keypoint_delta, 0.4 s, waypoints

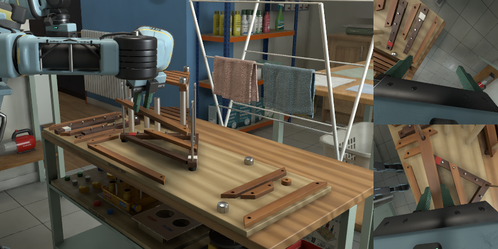R -144 349 1342, -22 94 27, 80 1 60, 25. L -470 237 1686, 0 100 1, -89 0 47, 110. Base. Camera 510, 0 29 96, 100 0 0

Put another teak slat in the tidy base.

R494430508530506500489505470 L500500500
